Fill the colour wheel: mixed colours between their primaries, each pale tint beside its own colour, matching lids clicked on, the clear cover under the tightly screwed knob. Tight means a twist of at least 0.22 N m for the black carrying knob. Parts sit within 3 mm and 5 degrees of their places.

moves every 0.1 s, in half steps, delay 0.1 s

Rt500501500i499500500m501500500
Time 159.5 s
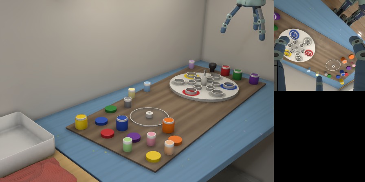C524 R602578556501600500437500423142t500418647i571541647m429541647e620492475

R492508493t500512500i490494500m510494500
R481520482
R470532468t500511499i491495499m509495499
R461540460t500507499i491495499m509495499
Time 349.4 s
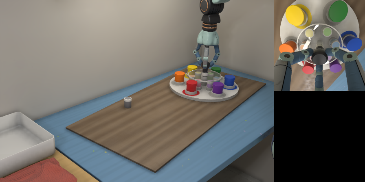C524 R579627607500600500565500424033t500475646i521512646m479512646e608510546

R500500500500504500500t500494500i505504500m494503500
Rt500496500m496503500
hold
R500500500500492500500i501501500
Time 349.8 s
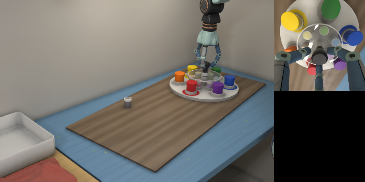C524 R579627607500600500558500418044t500469646i526515646m474514646e608510546

R500500500500456500500
R500500500500416500500
R500500500500398500500
R500500500502396501500
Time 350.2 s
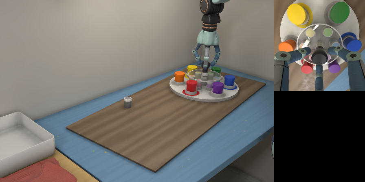C524 R579627607500600500581500442046t500469646i527516647m473515646e608510546

R500500500502396501500
R500500500500398500500
R500500500500396500500
R500500500500398500500
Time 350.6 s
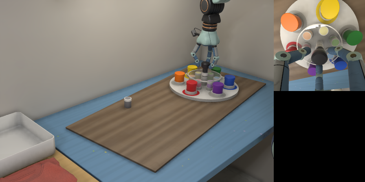C524 R579627607500600500599500517046t500469646i527516647m473515646e608510546

R500500500500398500500
R500500500500396500500
R500500500502396501500
R500500500502396501500
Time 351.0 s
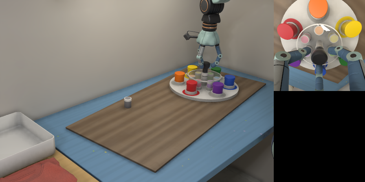C524 R579627607500600499558500582046t500469646i527516647m473515646e608510547

R500500500501394498500
R500500500501396498500
R500500500500398500500
R500500500500396500500
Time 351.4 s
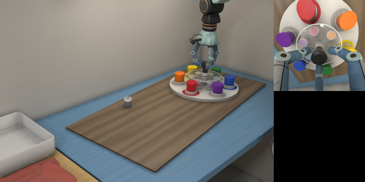C524 R579627607500600500483500598046t500469646i527516647m473515646e608510546

R500500500500396500500
R500500500500396500500
R500500500500398500500
R500500500502396501500
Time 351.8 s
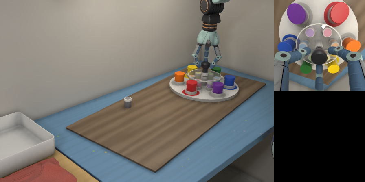C524 R579627607500600500418500557046t500469646i527516647m473515646e608510546

R500500500503396499500
R500500500501396498500
R500500500500396500500
R500500500500396500500
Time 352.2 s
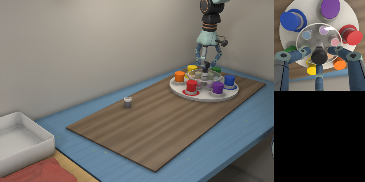C524 R579627607500600500402500481046t500469646i527516647m473515646e608510546

R500500500501396498500
R500500500501398498500t500499500
R500500500502396501500t500505499i493496498m507497498
R500500500502396501500t500504500i496498500m504498500
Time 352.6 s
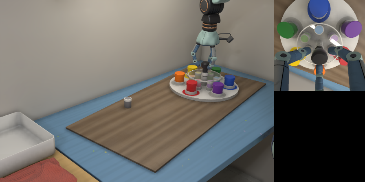C524 R579627607500600500444500417046t500469646i527516647m473515646e608510546

R500500500500396500500
R500500500500404500500t500503501i498499501m502499501
R500500500500440500500t500503501i497498501m503498501
Rt500502500i499499500m501499500
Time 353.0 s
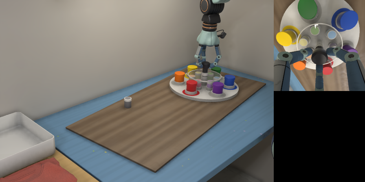C524 R579627607500600500517500402037t500473646i523513646m477513646e608510546

R500500500500496500500t500507497i489493495m511494495
Rt500513494i481489490m519490490
Rt500514493i480488489m519489489
R499498502500508500500t500516492i478487487m522487487
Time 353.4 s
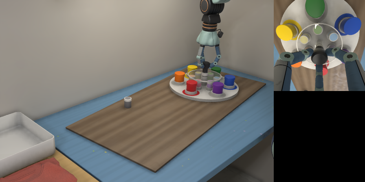C524 R579627607500600500527500404031t500477646i520512646m479512646e608510546

R499498502500544500500t500517492i477486486m522487487
R499498502500584500500t500517492i476485485m523486486
R499498502500602500500t500518491i475485484m524485485
R500498500500606500500
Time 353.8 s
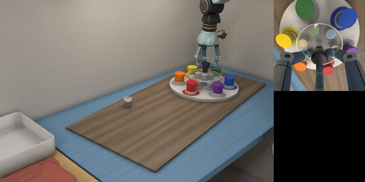C524 R579627607500600500494500400030t500477645i520512646m480512645e608510547

R500498500500606500500
R500498500500606500500
R500498500500604500500
R500498500499604502500
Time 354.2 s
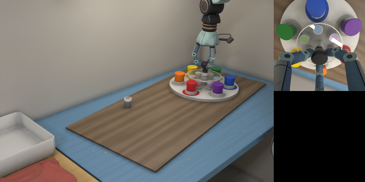C524 R579627607500600500425500434030t500477645i520512646m480512645e608510546

R500498500499604502500
R500498500498604499500
R500498500498604499500
R500498500499604502500
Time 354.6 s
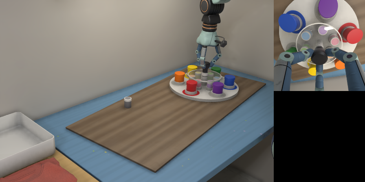C524 R579627607500600500400500507030t500477645i520512646m480512645e608510547

R500498500499604502500
R498498499500606500500t500519491i474485484m524484485
R498498499500604500500
R498498499500602500500
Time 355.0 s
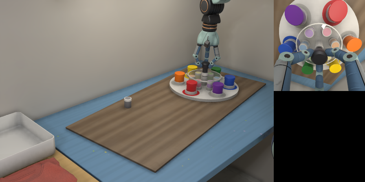C524 R579627607500600500435500576030t500477645i520512646m480511645e608510547

R500498500499602502500
R500498500499604502500i476485485
R498498499500604500500
R498498499500604500500
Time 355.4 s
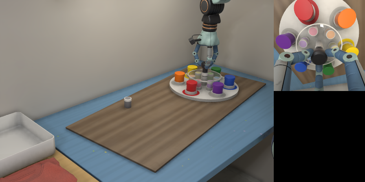C524 R579627607500600500508500600030t500477645i519512646m480511645e608510547

R498498499500604500500
R498498499500604500500t500518491i477485485m524485485
R497498501500604500500
R497498501501604503500
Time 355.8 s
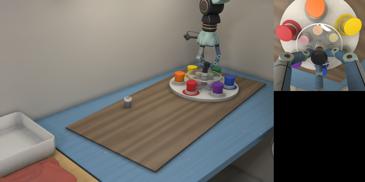C524 R579627607501600500576500565030t500477645i519512645m480511645e608511547

R497498501502604501500
R497498501500606500500
R497498501500604500500
R497498501500604500500t500514494i482487490m519488490
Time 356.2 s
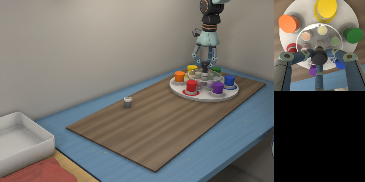C524 R579627607500600500600500491030t500477645i519512645m480511645e608511547

R497498501500604500500t500505498i493495497m507496497
R499498502500598500500t500499500i501501500m499500500
R499498502500560500500t500497500i502502500m497501500
R499500502500520500500t500496500i503502500m496501500
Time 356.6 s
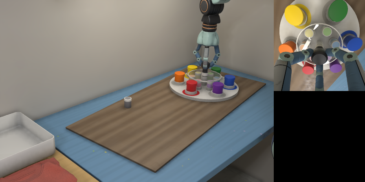C524 R579627607500600500565500424032t500476645i521512646m479513646e608510547

hold
R500500500500500500500
R500500500500494500500t500499500i502501500m499501500
R500500500500456500500t500498501i503501500m498501501
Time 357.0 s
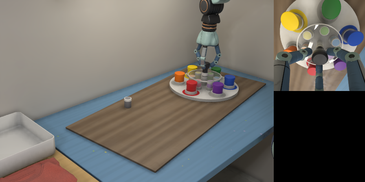C524 R579627607500600500558500418039t500472645i523514646m476514646e608511547

R500500500502416501500t500497501
R500500500502400501500m498501501
R501500498500398500500m499501500
R501500498500396500500
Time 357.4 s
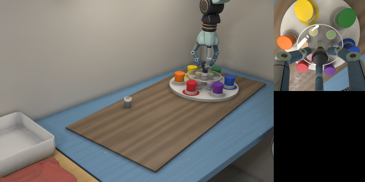C524 R579627607500600500591500458044t500470646i526515646m474514647e608510546

R500500500500396500500
R500500500500396500500
R500500500500398500500
R500500500502396501500
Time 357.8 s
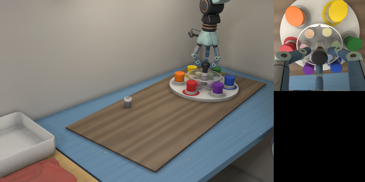C524 R579627607500600500594500535045t500470646i526515646m473515646e608510547

R500500500502396501500
R500500500501396498500
R500500500501398498500
R500500500500396500500
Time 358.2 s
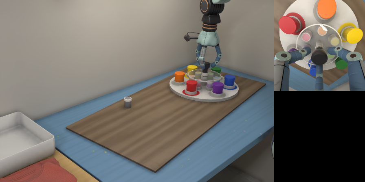C524 R579627607500600500541500591045t500470646i526515646m473515646e608510546

R500500500500396500500
R500500500500396500500
R500500500500396500500
R500500500500396500500
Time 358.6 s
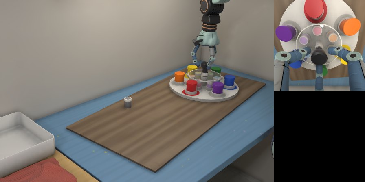C524 R579627607500600500464500593045t500470646i526515646m473515646e608510546

R500500500500396500500
R500500500503396499500
R499500502503396499500
R500500500500396500500
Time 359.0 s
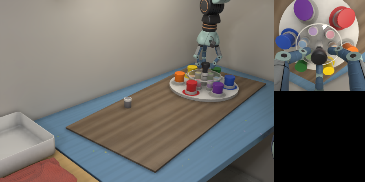C524 R579627607500600500408500540045t500470646i526515646m473515646e608510546

R500500500500396500500
R500500500500398500500
R500500500501396498500
R500500500501396498500
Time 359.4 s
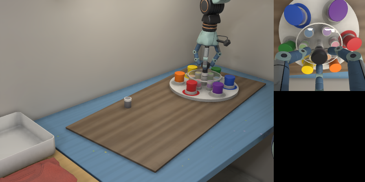C524 R579627607500600500407500464045t500470646i526515646m473515646e608510547

R500500500500396500500m501500500
R500500500502396501500t500504499i495497498m506497498
R500500500502396501500t500504500i497498500m504498500
R500500500500398500500i497498501
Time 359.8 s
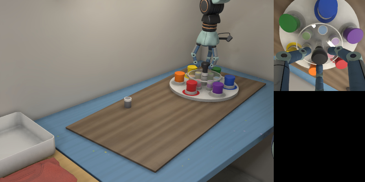C524 R579627607500600500461500408043t500470646i526515646m475515646e608510547

R500500500501404498500t500503501i498499501m502499501
R500500500500438500500t500504501i497498501m503498501
Rt500506498i492495497m507495497
R500500500500498500500t500514494i482490491m517490491
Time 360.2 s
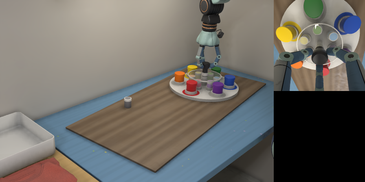C524 R579627607500600500525500403035t500475647i523513647m478513647e608510547

Rt500513494i484490492m516491492
R500500500500508500500t500510496i487492494m512493494
R500498500500544500500
R500498500500582500500t500510496m512493494
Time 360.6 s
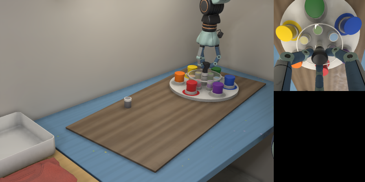C524 R579627607500600500519500402031t500476646i521511646m480512646e608511547

R500500500500600500500t500511495i485493493m513491493
R500498500500604500500t500513494i483492491m515490492
R500498500500604500500t500514493i480491490m517489490
R500498500500604500500t500516493i479490489m519488490
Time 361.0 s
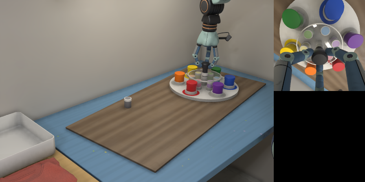C524 R579627607500600500456500410031t500476646i521511646m481512646e608510547

R498498499499602502500t500516492i478489488m520487488
R498498499499604502500t500518492i477488487m521486488
R500498500500604500500i476489487
R498498499498604499500
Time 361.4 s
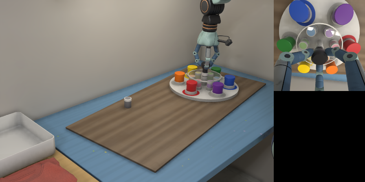C524 R579627607500600500405500468030t500477646i521511646m481511645e608510547

R498498499499602502500
R499498502499604502500i477490488m521487488
R499498502500604500500t500518492i478490488
R497498501500604500500
